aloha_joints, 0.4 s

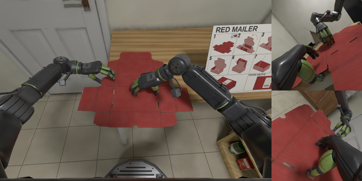R joints 43 29 -48 100 71 -74 -43, 449 -47 817, 13 1 -99, 0 100 1, 83, tips 15 -3 125, 21 93 125, 4 96 125, -12 96 122, -28 97 106. L joints 54 32 -58 46 139 -79 -102, 536 143 816, 0 -63 -78, 2 78 -63, 58, tips 15 -10 124, 24 -83 125, 6 -83 125, -10 -40 66, -21 -39 60. Torso joints 374. Base. Head 0 54. Camera 91 -1 1333, 59 0 -81, 0 -100 0
[0.946, 0.560, -1.017, 0.803, 2.427, -1.376, -1.773, 0.60, 0.015, -0.010, 0.124, 0.024, -0.083, 0.125, 0.006, -0.083, 0.125, -0.010, -0.040, 0.066, -0.021, -0.039, 0.060, 0.759, 0.505, -0.844, 1.742, 1.241, -1.297, -0.742, 0.86, 0.015, -0.003, 0.125, 0.021, 0.093, 0.125, 0.004, 0.096, 0.125, -0.012, 0.096, 0.122, -0.028, 0.097, 0.106, 0.374, 0.000, 0.000, 0.000, 0.000, 0.944]

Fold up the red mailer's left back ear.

[0.956, 0.541, -1.018, 0.759, 2.424, -1.396, -1.785, 0.59, 0.015, -0.011, 0.124, 0.024, -0.083, 0.125, 0.006, -0.083, 0.125, -0.010, -0.040, 0.066, -0.021, -0.039, 0.060, 0.753, 0.495, -0.874, 1.722, 1.192, -1.296, -0.730, 0.88, 0.015, -0.001, 0.125, 0.019, 0.102, 0.124, 0.004, 0.095, 0.125, -0.012, 0.096, 0.122, -0.028, 0.097, 0.106, 0.373, 0.000, 0.000, 0.000, 0.000, 0.944]
